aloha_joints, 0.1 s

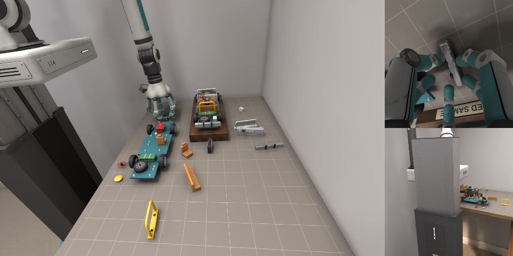R joints -28 48 127 -59 9 82, 401 144 30, 7 -11 -99, 99 9 6, 45, tips 0 -30 147, 29 -9 147, 18 25 147, -18 25 147, -29 -9 147. Torso joints 806. Base. Camera 571 -560 406, -6 84 -55, 99 0 -11
[-0.489, 0.843, 2.208, -1.036, 0.156, 1.429, 0.29, 0.000, -0.030, 0.147, 0.029, -0.009, 0.147, 0.018, 0.025, 0.147, -0.018, 0.025, 0.147, -0.029, -0.009, 0.147, 0.806, 0.000, 0.000, 0.000]

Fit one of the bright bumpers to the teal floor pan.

[-0.489, 0.869, 2.198, -1.130, 0.148, 1.521, 0.27, 0.000, -0.028, 0.147, 0.027, -0.009, 0.147, 0.016, 0.023, 0.147, -0.017, 0.023, 0.147, -0.027, -0.009, 0.147, 0.806, 0.000, 0.000, 0.000]
